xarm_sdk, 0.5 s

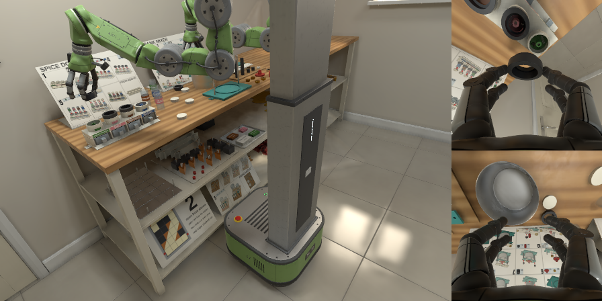R 620 -101 1020, 19 0 -98, 0 100 0, 62, tips 19 -39 147, 18 39 146, -18 39 147, -18 -39 147. L 486 544 1050, 27 22 -94, -65 76 0, 51, tips 18 30 145, 18 -37 148, -18 -43 147, -18 43 147. Base. Camera -573 834 1333, 62 -58 -53, -72 -69 -9
right.set_servo_cartesian([619.5, -101.1, 1020.3, -179.8, 10.8, -179.9])
right.set_gripper_position(420)
right.move_thumb(18.5, -39.1, 147.0)
right.move_index(18.4, 39.1, 146.5)
right.move_middle(-18.4, 38.7, 146.8)
right.move_ring(-18.4, -38.6, 146.6)
left.set_servo_cartesian([485.9, 543.7, 1049.8, -179.8, 20.3, -139.5])
left.set_gripper_position(346)
left.move_thumb(18.1, 30.4, 145.3)
left.move_index(18.4, -37.0, 147.8)
left.move_middle(-18.4, -43.2, 146.9)
left.move_ring(-18.4, 43.0, 147.0)
base.move(0.0, 0.0, 0.0)

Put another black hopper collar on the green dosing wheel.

right.set_servo_cartesian([619.5, -105.8, 1019.9, -180.1, 10.9, -180.0])
right.move_thumb(18.5, -39.3, 147.0)
right.move_index(18.4, 39.2, 146.4)
right.move_middle(-18.4, 39.0, 146.8)
right.move_ring(-18.4, -38.9, 146.6)
left.set_servo_cartesian([486.1, 538.8, 1052.3, -180.1, 20.4, -139.6])
left.set_gripper_position(245)
left.move_thumb(18.1, 16.9, 141.4)
left.move_index(18.4, -17.3, 144.2)
left.move_middle(-18.4, -43.5, 147.0)
left.move_ring(-18.4, 43.3, 147.0)
base.move(0.3, 15.8, 2.6)
